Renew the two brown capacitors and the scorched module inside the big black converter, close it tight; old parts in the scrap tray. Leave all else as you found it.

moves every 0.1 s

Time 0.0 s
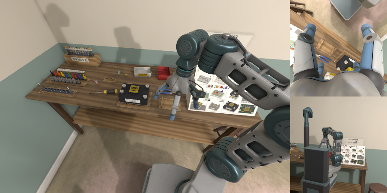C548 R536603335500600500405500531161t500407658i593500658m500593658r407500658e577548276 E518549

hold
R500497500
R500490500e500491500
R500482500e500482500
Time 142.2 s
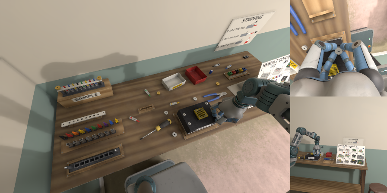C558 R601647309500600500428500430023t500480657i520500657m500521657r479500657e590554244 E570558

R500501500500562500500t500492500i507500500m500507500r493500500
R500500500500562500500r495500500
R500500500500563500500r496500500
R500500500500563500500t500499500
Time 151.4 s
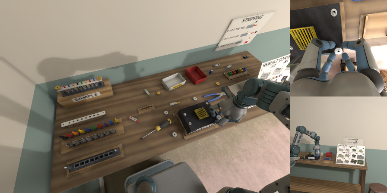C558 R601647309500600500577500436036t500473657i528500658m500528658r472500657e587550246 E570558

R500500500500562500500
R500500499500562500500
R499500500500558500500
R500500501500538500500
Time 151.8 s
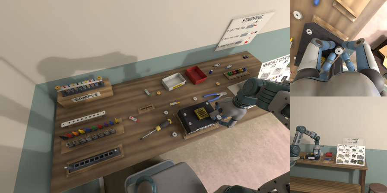C558 R601647309500600500504500400036t500473657i528500658m500528658r472500657e586549246 E570558

hold
hold
hold
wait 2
R500499499500502500500t500505500i495500500m500495500r504500500
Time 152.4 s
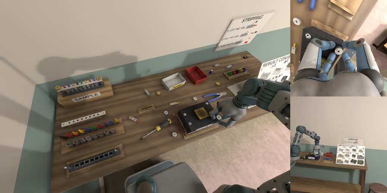C558 R601647309500600500499500400036t500473657i528500658m500528658r472500657e586549246 E570558

R500499499500504500500
Rt500505500i495500500m500495500
Rt500505500i495500500m500495500r504500500
Rt500505500i495500500m500495500r504500500
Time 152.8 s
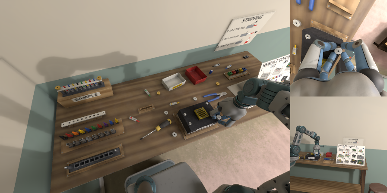C558 R601647309500600500495500400025t500479658i522500658m500522658r477500657e586549246 E570558

R500500500500496500500t500503500i495500500m500495500
R500500500500475500500t500499500i497500500m500497500r504500501
R499500500500452500500t500502499i498500499m500498499r499500500
R500500500500440500500t500511495i485500493m500485493r513500494
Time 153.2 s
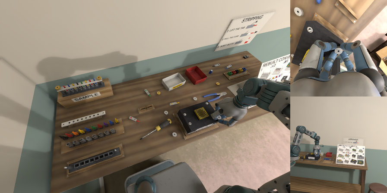C558 R601647309500600500529500404022t500479658i520500658m500520658r479500658e586550246 E570558

R500500500500438500500t500520489i472500483m500472483r526500484
R500500500500438500500t500526485i464500475m500464475r534500477
R500500499500438500500
R500499499500437500500t500524486
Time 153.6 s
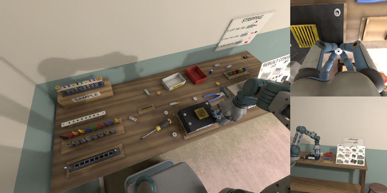C558 R601647309500600500593500462018t500482657i518500657m500518657r481500656e587550245 E570558

R500499499500437500500
R500499500500438500500
R500499500500438500500
R500499500500437500500
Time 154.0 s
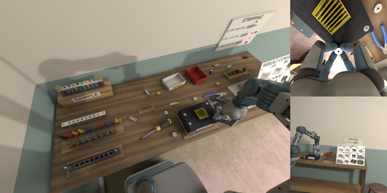C558 R601647309500600500587500549018t500482657i518500657m500518657r481500656e588551245 E570558

R500499500500437500500
R500499500499438500500
R500500500499438500500
R500500500500437500500e503504497
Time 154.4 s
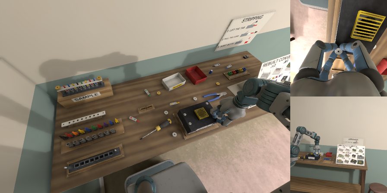C558 R601647309500600500516500599018t500482657i518500657m500518657r481500656e589552245 E570558

R500499500500437500500
R500499500500438500500
R500500500500438500500
R500500500500437500500
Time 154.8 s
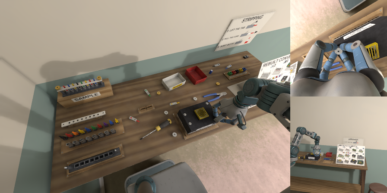C558 R601647309500600500433500574018t500482657i518500657m500518657r481500656e590553244 E570558

R500500500500437500500
R500500500500438500500
R500500500501438500500
R499500500501437500500
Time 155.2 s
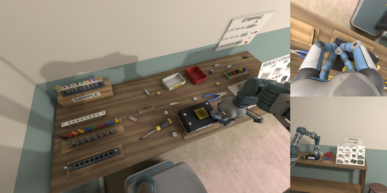C558 R601647309500600500400500494018t500482657i518500657m500518657r481500656e590553244 E570558

R499500500500437500500
R499500500500437500500
R499500500500442500500
R499500500501462500500
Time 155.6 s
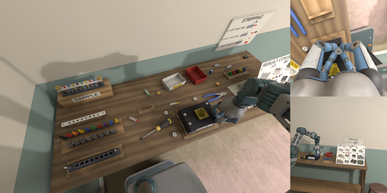C558 R601647309500600500434500425018t500482657i518500657m500518657r481500656e590554244 E570558

hold
R499500500500497500500
hold
hold
